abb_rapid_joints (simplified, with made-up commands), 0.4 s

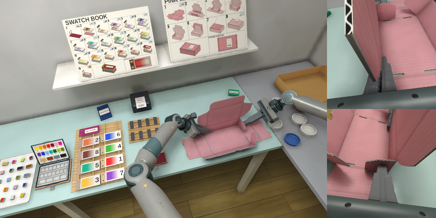R joints 73 54 -81 83 -56 58 -77, 684 -253 816, 14 73 -67, 99 -6 13, 0. L joints 76 23 -87 69 -56 51 -64, 717 -50 800, -2 -78 -62, -100 2 0, 3. Torso joints 591. Base. Camera 118 321 1763, 65 -14 -75, -28 -96 -7
T_ROB_R: MoveAbsJ [72.8,54.5,-80.6,82.8,-56.0,57.9,-76.8], v10, fine, tool0;
T_ROB_R: g_MoveTo 0.0;
T_ROB_L: MoveAbsJ [75.8,22.6,-86.7,68.9,-56.2,51.1,-64.0], v10, fine, tool0;
T_ROB_L: g_MoveTo 2.7;
Set_torso [591.4];
Set_base [0.0,0.0,0.0];

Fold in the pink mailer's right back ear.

T_ROB_R: MoveAbsJ [70.4,53.4,-79.6,88.0,-59.0,47.8,-74.6], v150, fine, tool0;
T_ROB_R: g_MoveTo 0.2;
T_ROB_L: MoveAbsJ [75.4,22.8,-87.0,69.2,-56.6,50.0,-63.5], v20, fine, tool0;
T_ROB_L: g_MoveTo 0.0;
Set_base [0.0,0.2,0.0];
